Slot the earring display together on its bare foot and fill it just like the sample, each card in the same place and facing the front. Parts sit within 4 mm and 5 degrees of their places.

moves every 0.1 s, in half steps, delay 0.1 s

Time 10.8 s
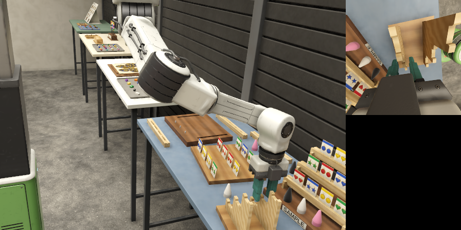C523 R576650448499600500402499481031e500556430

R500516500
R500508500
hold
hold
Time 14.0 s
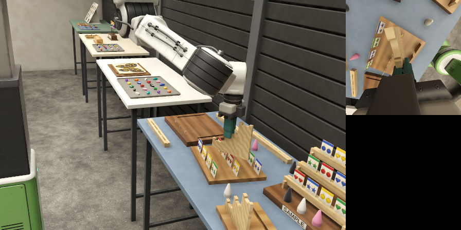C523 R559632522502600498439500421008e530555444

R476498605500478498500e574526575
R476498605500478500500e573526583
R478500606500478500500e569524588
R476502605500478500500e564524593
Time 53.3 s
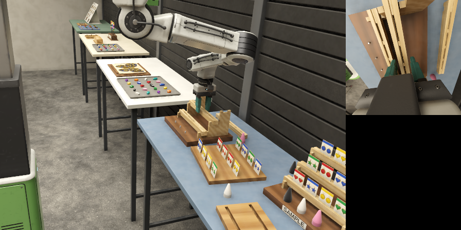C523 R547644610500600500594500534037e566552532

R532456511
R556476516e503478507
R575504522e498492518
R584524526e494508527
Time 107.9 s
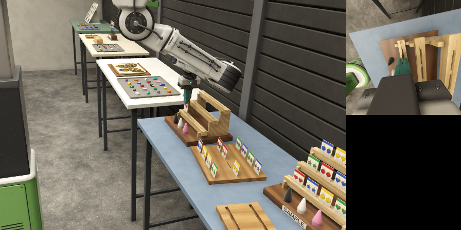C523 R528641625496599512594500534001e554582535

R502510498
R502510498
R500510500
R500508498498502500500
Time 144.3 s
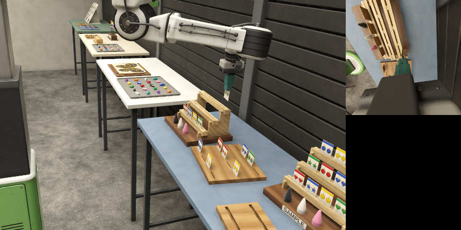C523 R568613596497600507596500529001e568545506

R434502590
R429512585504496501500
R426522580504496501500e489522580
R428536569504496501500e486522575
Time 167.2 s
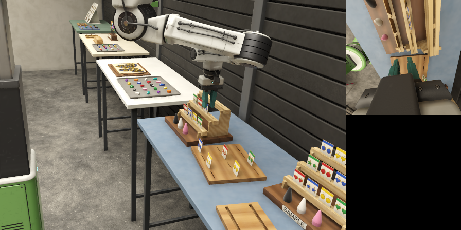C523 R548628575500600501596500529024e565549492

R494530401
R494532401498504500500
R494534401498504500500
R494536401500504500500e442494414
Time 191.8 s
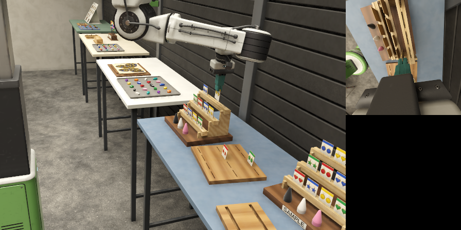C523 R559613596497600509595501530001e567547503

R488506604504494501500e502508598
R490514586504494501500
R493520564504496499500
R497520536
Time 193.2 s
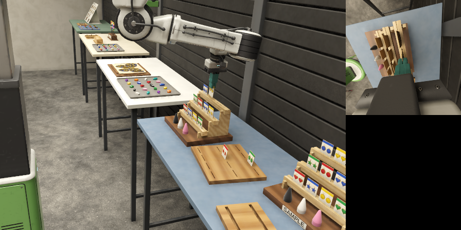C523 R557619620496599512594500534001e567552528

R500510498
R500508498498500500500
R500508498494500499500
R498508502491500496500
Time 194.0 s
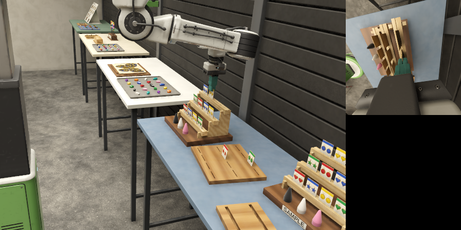C523 R557623620499600504594500535001e566552533

hold
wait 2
R500500500500500500513
hold
hold
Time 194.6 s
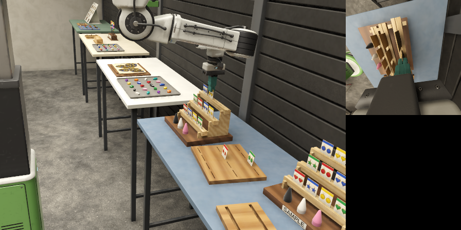C523 R556624621500600500594500535001e565552536

hold
hold
hold
R500494500
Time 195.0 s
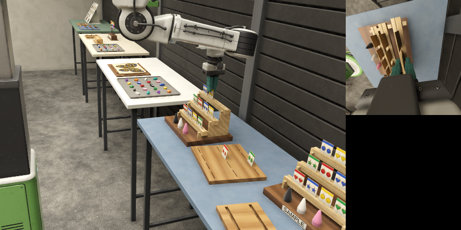C523 R556624621500600500594500535014e565552536

R500482500
R502470492500502500510e506476493
R507462477
R513466456500502500500
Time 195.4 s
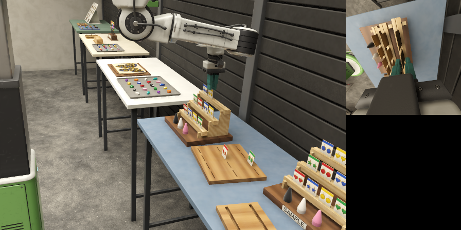C523 R557621620500600500594500534014e566549535

R523482429500504500500
R531500410500506502500
R533512401500506502500e503502400
R534522399500504500500e497502399
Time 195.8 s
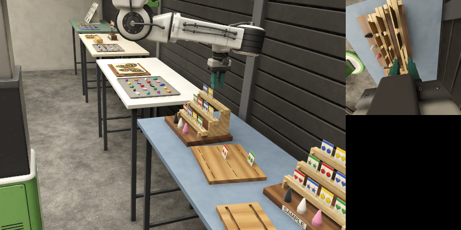C523 R561617606500600501595500531024e568547521

R534526399500504500500e491504406
R533532401498504500500e485510405
R531534402500504500500e480510410
R531536402500504500500
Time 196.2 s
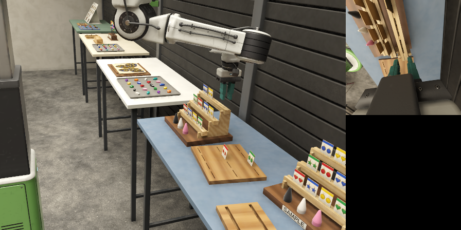C523 R569622585500600500596500528024e566548500

R531536402500504500500
R532540405500504500500
R532542405498504500500e468510430
R532542407498504500500e468504436
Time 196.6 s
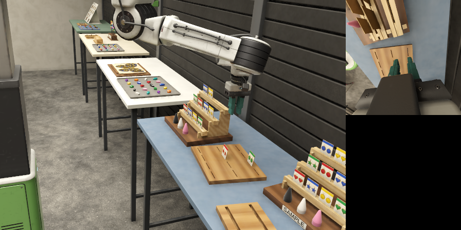C523 R575630563500600501597500525024e560551481

R532542407500504500500e466506440
R530546408500506500500
R529548412500506500500
R527548422500504500500
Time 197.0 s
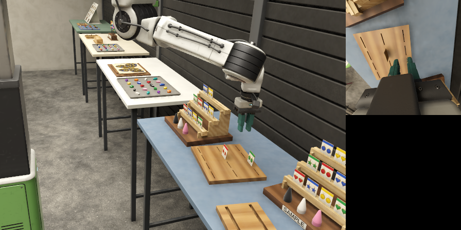C523 R583642541500600500598500521024e550554465

R521542437500504500500
R513534458498504500500
R506524479
R501516494
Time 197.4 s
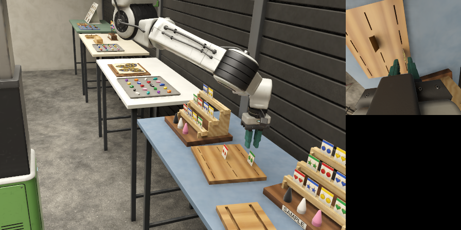C523 R587649529499600500598501519024e547557461

hold
hold
hold
hold
hold
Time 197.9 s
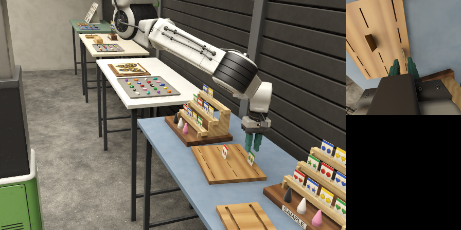C523 R587652529500600500598500519024e547558461

R502506500
R502514500
R500520500
R498522500e503508507
R500520500
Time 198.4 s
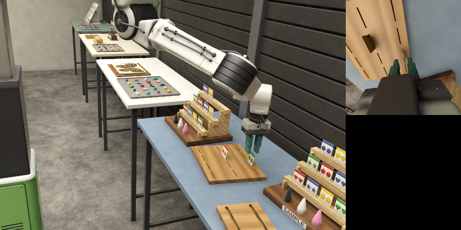C523 R587654529500600500598500518024e547560462

R500512500
R500506500
hold
hold
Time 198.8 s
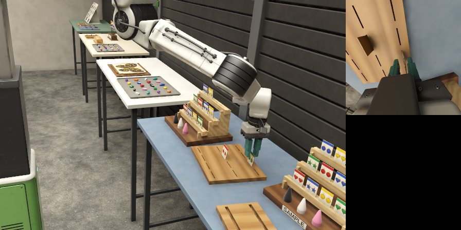C523 R587657529500600500598500519024e547561463

R498498500500500500476
hold
hold
hold
hold
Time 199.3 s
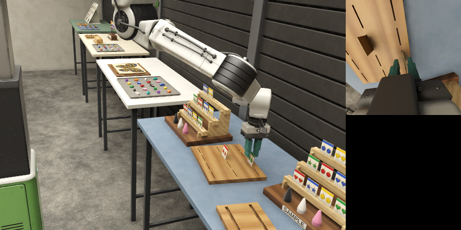C523 R587657529500600500598500519024e547561463

hold
hold
hold
R500498500
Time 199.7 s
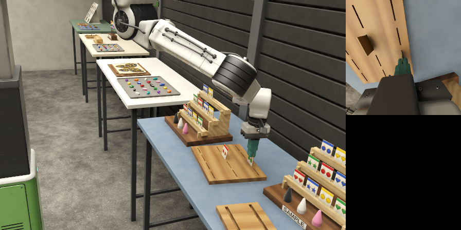C523 R587657529499600500598501519001e547561463

R500486500
R501472504
R506454522502498500500
R509442545504496501500
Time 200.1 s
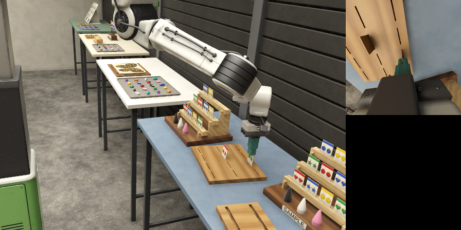C523 R587654529499600500598501519001e547560462

R508434567504496501500
R509434582504496501500
R507438591504494501500e541472556
R503442595504494501500e541470560
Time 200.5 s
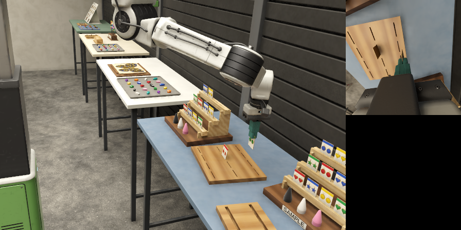C523 R589641542499600503598500521001e553554468

R494444595
R488444596504496501500
R480448596504494503500
R472450596504496503500e527482567
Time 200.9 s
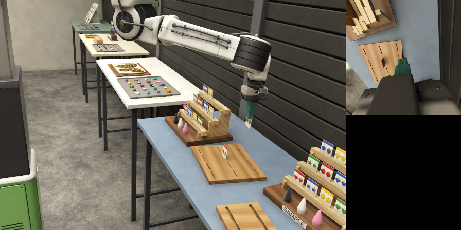C523 R589629563498600505597500525001e561549481

R464454595504496501500e523480564
R456456591504496501500e521484568
R449462589504494501500e517490567
R441466588504494501500e513492564
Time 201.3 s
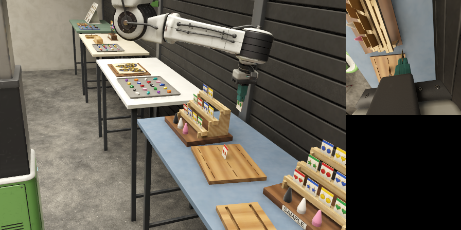C523 R580618586497600507596501529001e567545499

R434476582504494501500e510498561
R433486576506494501500e506506559
R443506559e502514547
R457522540504496501500e500516537
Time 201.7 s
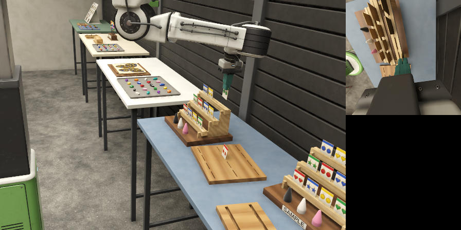C523 R568613601496599510595501533001e568545510

R475526519e498518518
R492518507
R500510500
hold
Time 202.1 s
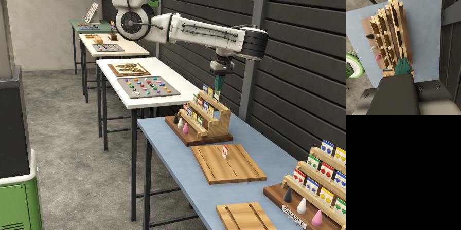C523 R562618607496599512594500534001e568548515

hold
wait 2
R500502500
R500506500
R500510500500500502500
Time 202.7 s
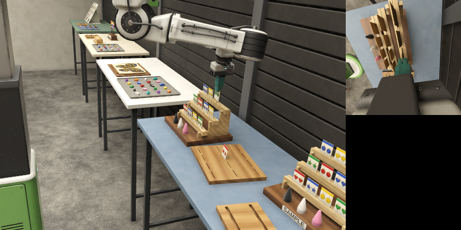C523 R562619607495599512594500534001e568549515

R500510500
R500508498498500500500
R500506498
R500506498496500497500
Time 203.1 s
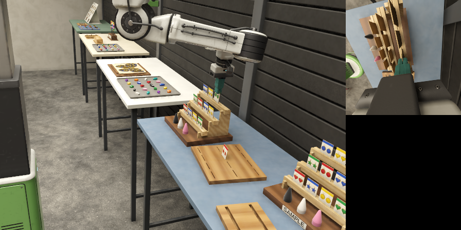C523 R562621606495599511594501534001e568550515

R500508502491500496500
R497508504489500496500
R497508504489500496500
R497506505491500496500
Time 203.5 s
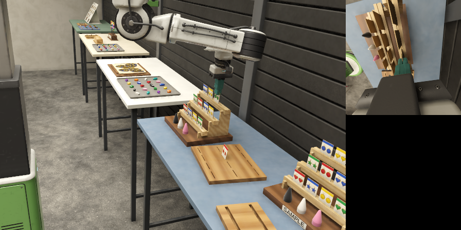C523 R561623607498600505594501534001e568549520

R499504506493500496500
R500502502
hold
hold
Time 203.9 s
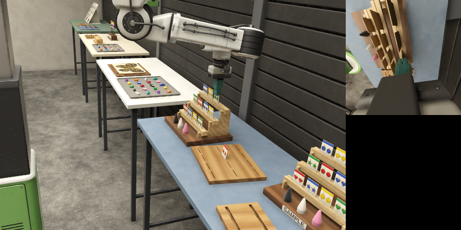C523 R561624608499600500594500534001e568549523

hold
R500500500500500500513
hold
hold
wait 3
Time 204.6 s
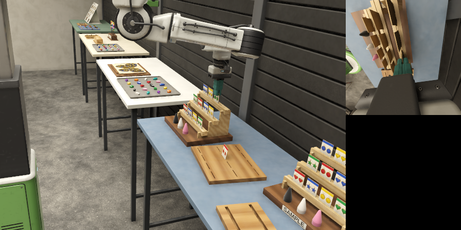C523 R561624608499600500594501534008e568549523

R498494500
R498484500
R499472496
R500460482500502500500e504474480
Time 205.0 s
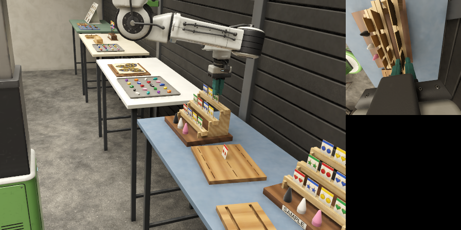C523 R561622607499600500594500534014e568547522

R502462460500504502510e505472458
R502480431500506500500e502482433
R503504409498508500500e496498411
R503520400500508500500e490506404
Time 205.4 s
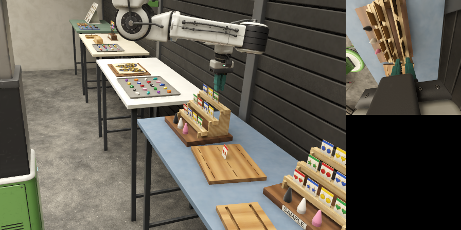C523 R562616599499600500595500532014e569544514

R503534400500506502500
R503540400500504502500
R502544402500504500500
R502550404498506500500e469518414
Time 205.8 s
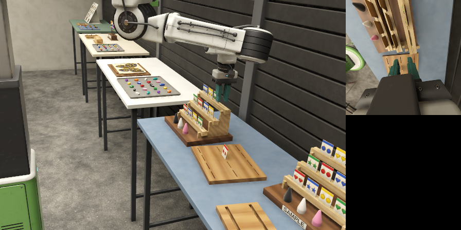C523 R562622577499600500596501527024e565546493

R501554406498506500500e465518421
R503556409500506500500e461518422
R502558413500506500500
R503562419500506500500
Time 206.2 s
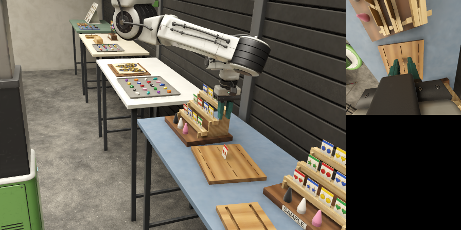C523 R563634557499600500597501523024e557551475

R502562431500506500500
R501556447
R501546467498502500500
R501530484
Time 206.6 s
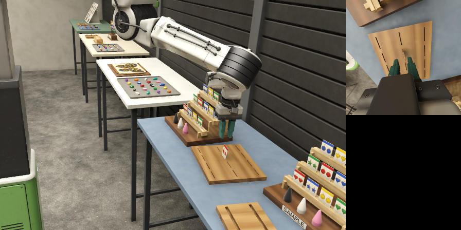C523 R563648541499600500598501519024e548558463

R501518494
hold
hold
hold
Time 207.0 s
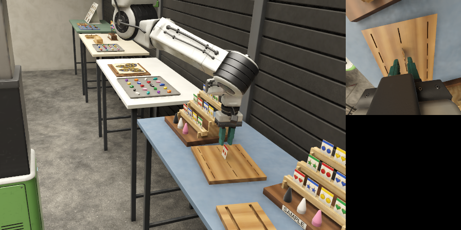C523 R563652540499600500598501519024e548559463

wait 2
R500506500
R500514500502500498500
R500520500
R498522500
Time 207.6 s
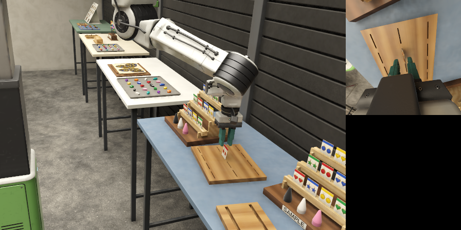C523 R564654540500600500598500519024e547561463

R498518500
R500512500
hold
hold
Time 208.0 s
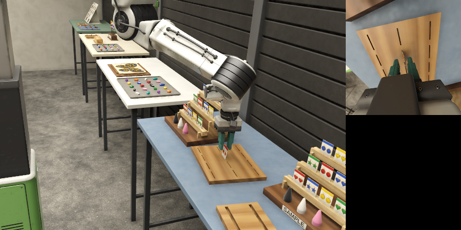C523 R563657540500600500598500519024e547563463

R500500500500500500476
hold
hold
hold
hold
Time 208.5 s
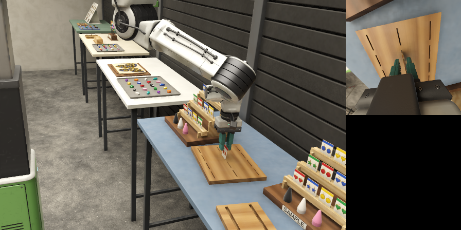C523 R563657540500600500598500519011e547563463

hold
R500496500
R500486500
R500472500
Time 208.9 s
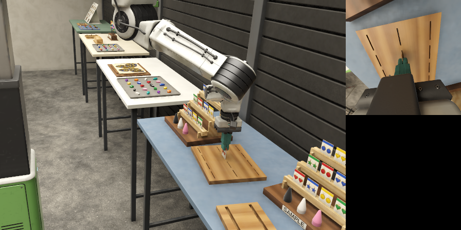C523 R563657540500600500598500519001e547563463

R497446505
R495422513e513450497
R490410529502498500500e520444504
R485408544504494501500e523450515
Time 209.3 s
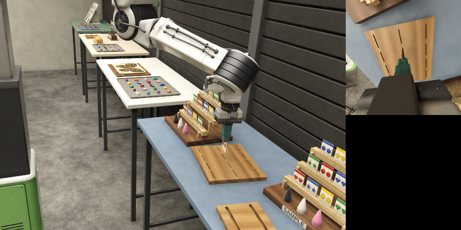C523 R563644542500600501598500519001e549553463

R483414562504492503500e531458529
R484422574505494503500e537466549
R486434585506494501500e539474557
R493444593506494501500
